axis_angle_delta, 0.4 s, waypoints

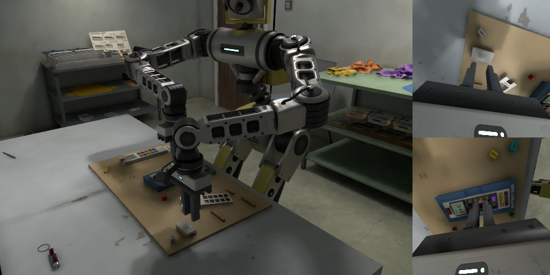R 375 36 783, 0 0 -100, -100 -4 0, 9. L 506 294 769, -1 0 -100, 0 -100 0, 24. Base. Camera 895 872 1250, -56 -74 -38, -79 61 -2

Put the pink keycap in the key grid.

right position: 0.0 0.0 -0.4; rotation: 0.64 0.38 -0.67 0.4; gripper: 0.7
left position: 0.0 0.0 -0.6; rotation: 0.73 -0.68 -0.03 0.3
base: 0.0 0.0 0.0
